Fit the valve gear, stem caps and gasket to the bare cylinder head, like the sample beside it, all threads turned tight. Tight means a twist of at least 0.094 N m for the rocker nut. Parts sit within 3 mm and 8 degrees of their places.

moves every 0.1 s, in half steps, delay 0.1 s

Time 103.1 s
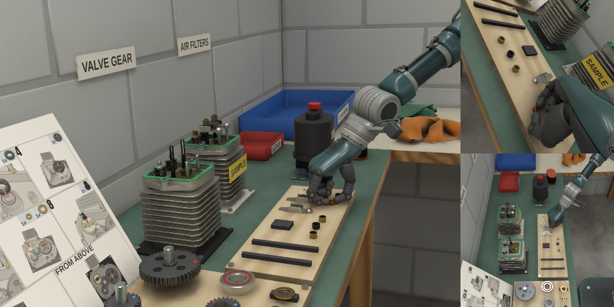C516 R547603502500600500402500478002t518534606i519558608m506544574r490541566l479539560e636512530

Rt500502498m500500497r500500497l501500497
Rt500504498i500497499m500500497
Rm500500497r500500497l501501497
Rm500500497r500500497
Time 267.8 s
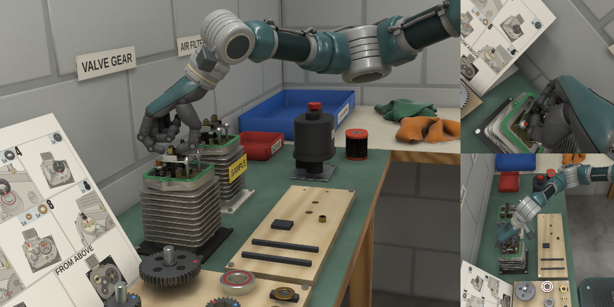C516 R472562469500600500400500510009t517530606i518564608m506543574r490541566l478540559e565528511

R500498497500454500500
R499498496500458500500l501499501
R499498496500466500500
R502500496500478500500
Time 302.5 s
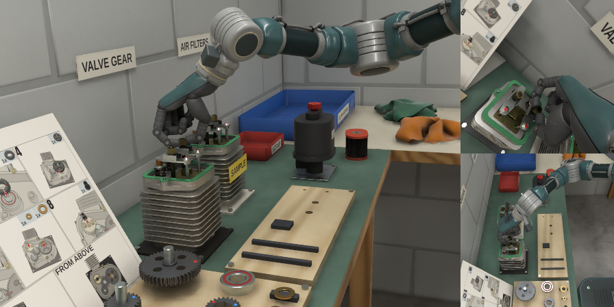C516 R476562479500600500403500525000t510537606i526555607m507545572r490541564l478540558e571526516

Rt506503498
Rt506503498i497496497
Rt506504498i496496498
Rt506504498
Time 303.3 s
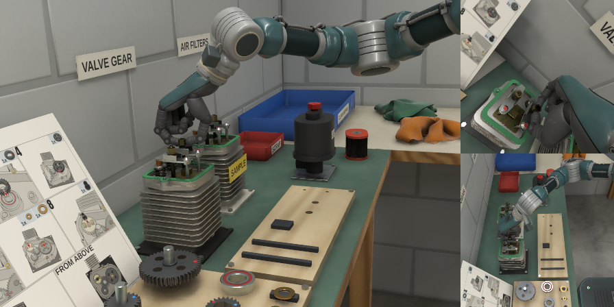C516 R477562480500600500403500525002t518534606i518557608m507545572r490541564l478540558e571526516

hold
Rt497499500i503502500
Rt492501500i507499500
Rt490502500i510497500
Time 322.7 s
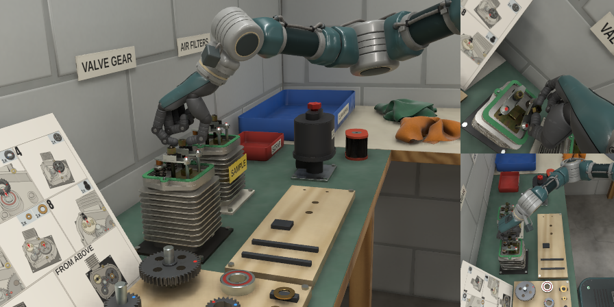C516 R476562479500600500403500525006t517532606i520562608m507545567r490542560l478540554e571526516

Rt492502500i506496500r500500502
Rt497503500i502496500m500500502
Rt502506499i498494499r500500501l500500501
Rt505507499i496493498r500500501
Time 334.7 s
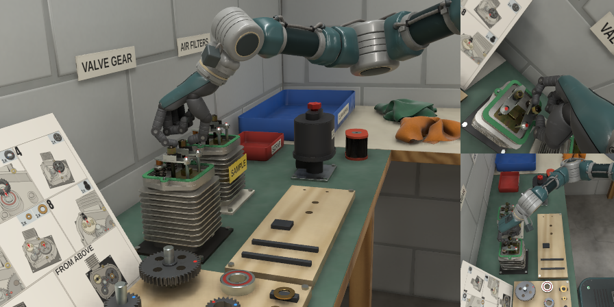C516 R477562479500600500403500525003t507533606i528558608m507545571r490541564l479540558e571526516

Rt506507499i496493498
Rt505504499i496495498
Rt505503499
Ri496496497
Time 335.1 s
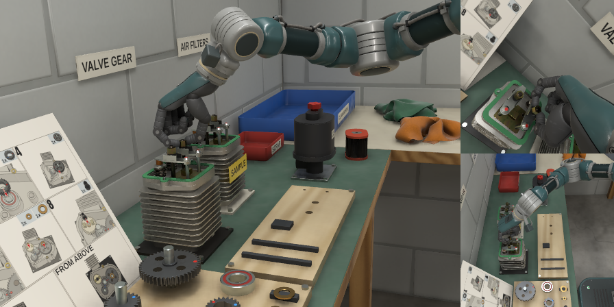C516 R476562479500600500403500525000t510538607i527555609m507545571r490541564l479540558e571526516

Rt505502498i496496497
Rt506503498i496496497
Rt506503498i496496497
Rt506504498i497495497
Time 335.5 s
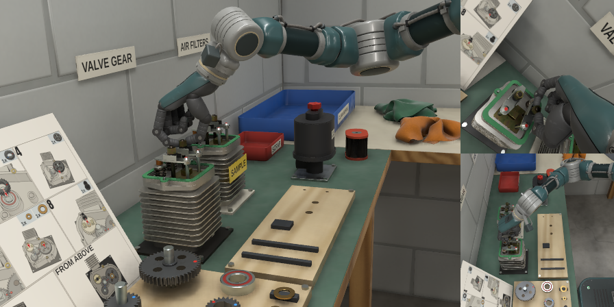C516 R476562479500600500403500525000t513536607i523557609m507545571r490541564l479540558e571526516

Ri497495497
Rt504504498
Rt502498499i499501499
Rt502497499i500504499
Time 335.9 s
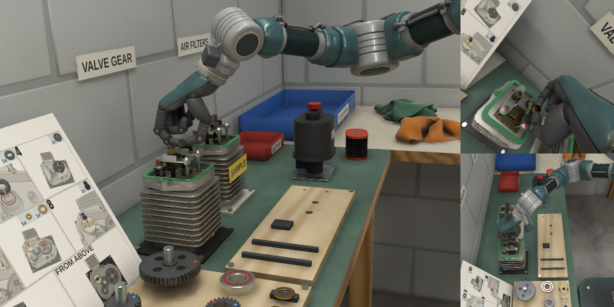C516 R476562479500600500403500525002t518535607i518558609m507545571r490541564l479540558e571526516

Rt500497499
Rt496499500i504502500
Rt492500500i508499500
Rt489502501i510497500
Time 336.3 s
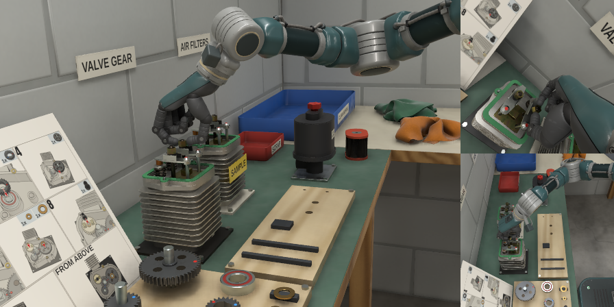C516 R477562479500600500403500525007t518532606i519562608m507545571r490541564l479540558e571526516

Rt492503501i506496500
Rt497504500i502495499
Rt502506499i497494499
Rt505507498i496493498
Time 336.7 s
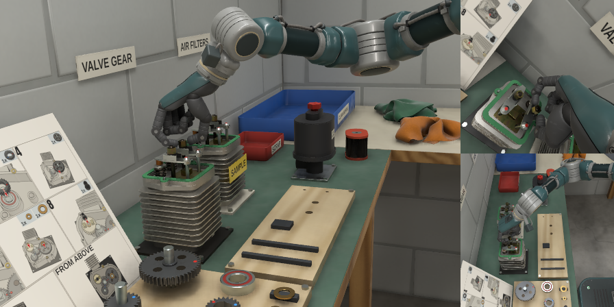C516 R477562479500600500403500525002t507535607i528558608m507545571r490541564l479540558e571526516

Rt505504499i496494498
hold
Rt505503499i496495497
Rt505503498i495496497
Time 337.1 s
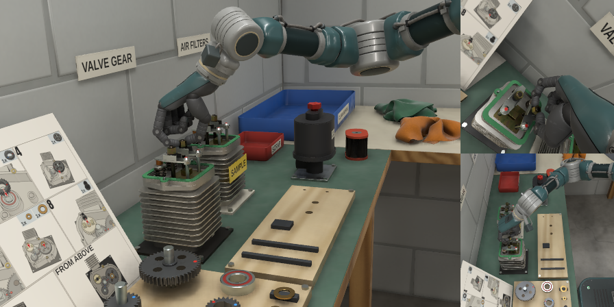C516 R476562479500600500403500525000t510537607i527556609m507545571r490541564l479540558e571526516

Rt506502498
Rt506503498i495496497
Rt506503498
Rt505504498i497495497
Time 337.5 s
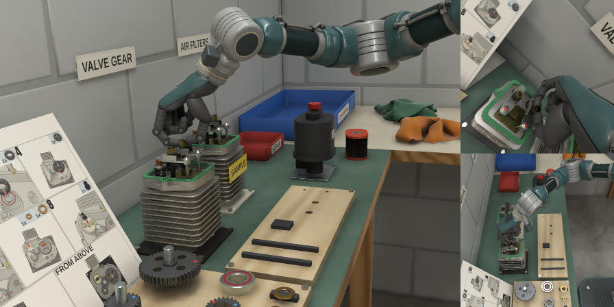C516 R476562479500600500403500525001t514535607i522557609m507545571r490541564l479540558e571526516

Rt504504498
Rt502499500i499500499
Rt502498499i500503499
Rt501497499i500504499
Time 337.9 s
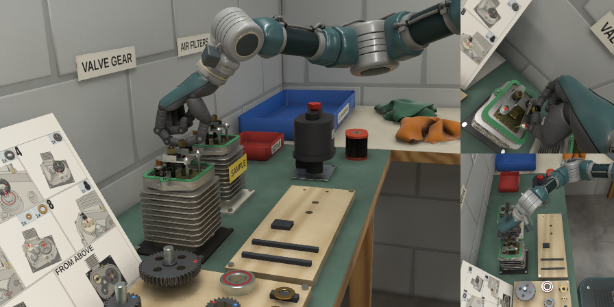C516 R477562479500600500403500525002t518534607i518558609m507545571r490541564l479540558e571526516

Rt498498499i502503499
Rt493499500i506501500
Rt489501501i509498500
Rt490502501i508496500
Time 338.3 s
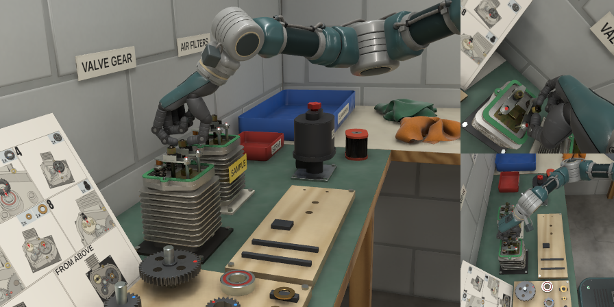C516 R477562479500600500403500525007t516531606i521562608m507545571r490541564l479540558e571526516

Rt495504500i504495500
Rt501506499i499494499
Rt504507498i496493498
Rt506505499i496494498
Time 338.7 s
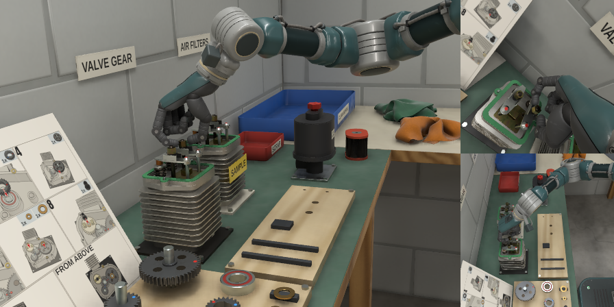C516 R477562479500600500403500525001t508535606i528557608m507545571r490541564l479540558e571526516

hold
hold
Rt505503499i496495497
Rt505503498i495495497
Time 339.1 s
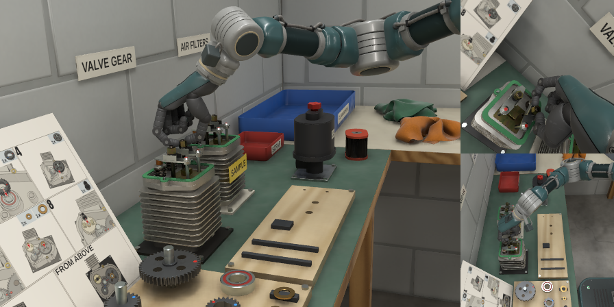C516 R476562479500600500403500525000t511537607i527556609m507545571r490541564l479540558e571526516

Rt506503498i495495497
Rt506503498i495495497
Rt506504498
hold
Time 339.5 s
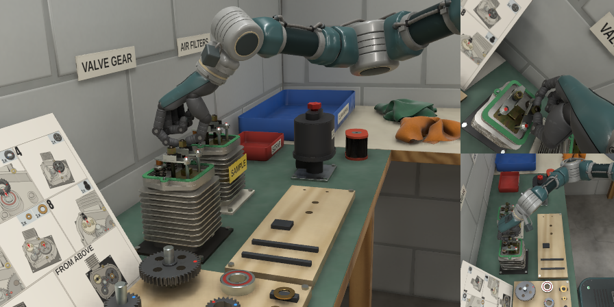C516 R476562479500600500403500525001t515535607i521558609m507545571r490541564l479540558e571526516

Rt502499500i499499499
Rt501498499i499502499
Rt501497499i499504499
Rt500498499i501503499
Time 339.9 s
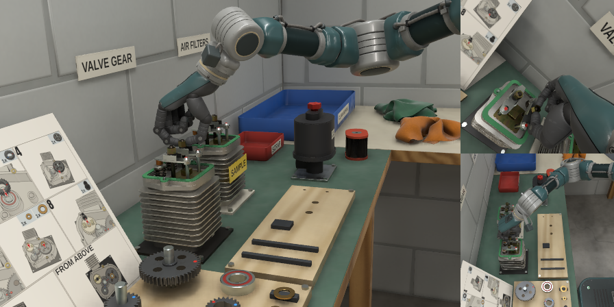C516 R477562479500600500403500525004t518533607i518559609m507545571r490541564l479540558e571526516

Rt496499500i505501500
Rt491501500i508499500
Rt489502501i509497500
Rt492503500i505496499
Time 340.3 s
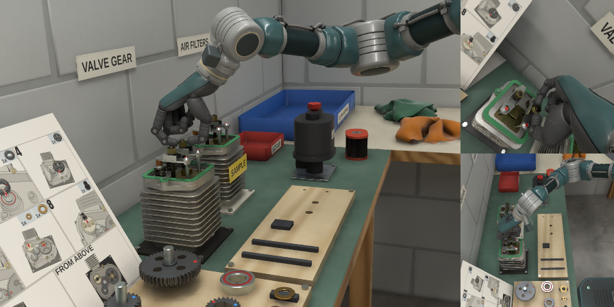C516 R477562479500600500403500525007t516532606i521562608m507545571r490541564l479540558e571526516

Rt498504500i501495499
Rt503506499i497493499
Rt506507498i496493498
Rt505504499
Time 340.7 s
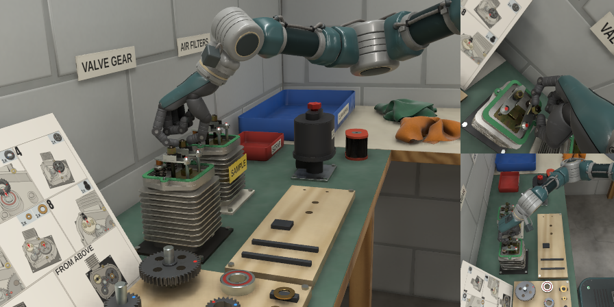C516 R476562479500600500403500525000t508536606i528556608m507545571r490541564l479540558e571526516

Ri496495498
Rt505503499
Rt505503498i495495497
Rt506503498i495495497
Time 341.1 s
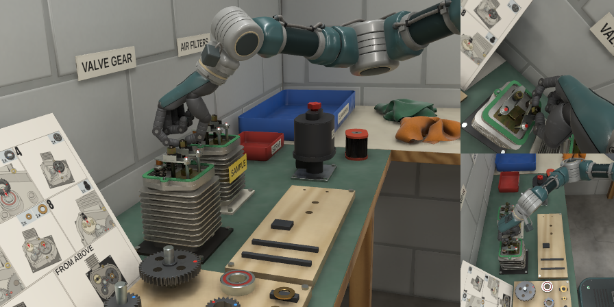C516 R476562479500600500403500525000t511537607i526557609m507545571r490541564l479540558e571526516

Rt506503497
Rt506504497i497495496
Ri498495497
Rt504505498
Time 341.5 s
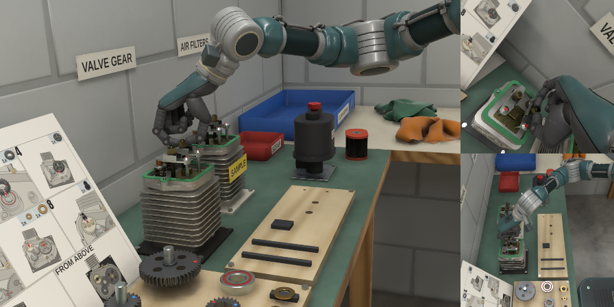C516 R476562479500600500403500525002t516535606i521558609m507545571r490541564l479540558e571526516

Rt502499500i499501499
Rt501498500i499504499
Rt500497499
Rt497498500i503502500
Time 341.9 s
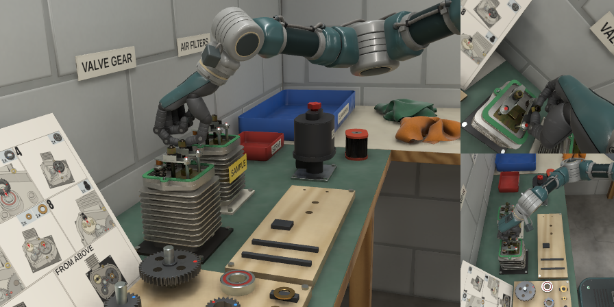C516 R477562479500600500403500525003t518534606i519559608m507545571r490541564l479540558e571526516

Rt492500500i507500500
Rt490502500i510497500
Rt490502500i507496500
Rt496503500i503495500
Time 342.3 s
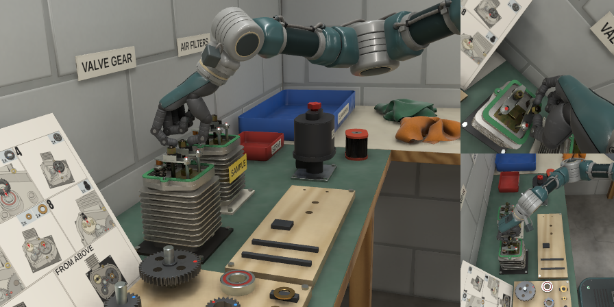C516 R477562479500600500403500525006t513532606i523562608m507545571r490541564l479540558e571526516

Rt501505500i498494499
Rt505507499i496493498
Rt506505499i496494498
hold
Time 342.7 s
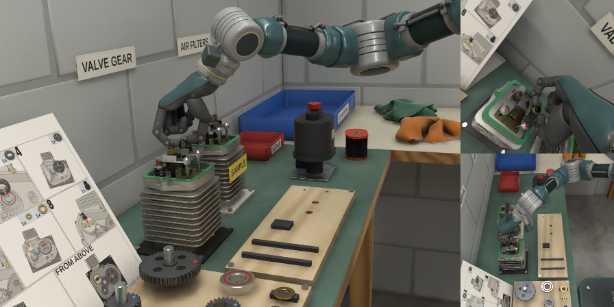C516 R476562479500600500403500525000t509537606i527556608m507545571r490541564l479540558e571526516

Ri496495497
Rt505503498i496496497
Rt505503498i495496497
Rt506503498i495495497
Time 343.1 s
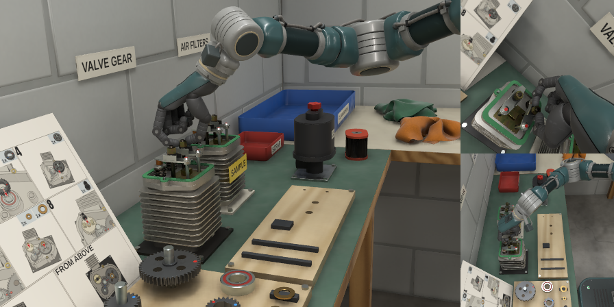C516 R476562479500600500403500525000t511536607i525557609m507545571r490541564l479540558e571526516

Rt506504498i496495497
Ri497495497
Rt504505498
Rt502499500i499500499
